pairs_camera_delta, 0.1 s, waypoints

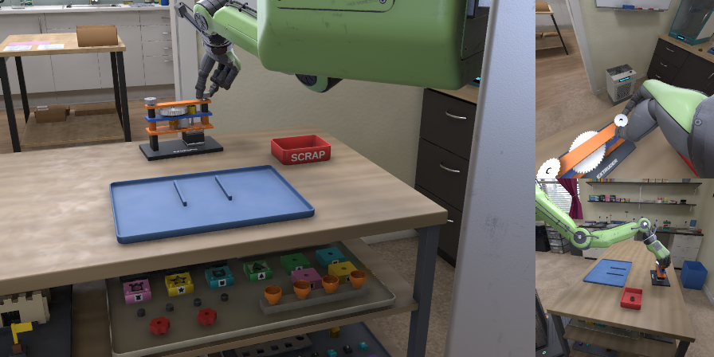R -137 -192 1228, -42 79 45, 51 -21 84, 13, tips 16 27 124, 16 66 125, 7 44 63, -10 42 56. Base. Camera 1245, -1 -93 -36

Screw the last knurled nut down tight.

position x=-2 y=+0 z=+2 rotation rx=-3.7 ry=-3.6 rz=-8.2 grip=+1 thumb thumb_x=+0 thumb_y=-1 thumb_z=+0 index index_x=+0 index_y=+2 index_z=+1 middle middle_x=+0 middle_y=+0 middle_z=+0 ring ring_x=+0 ring_y=-1 ring_z=+0 | base forward=+0 left=+0 turn_left=+0.0
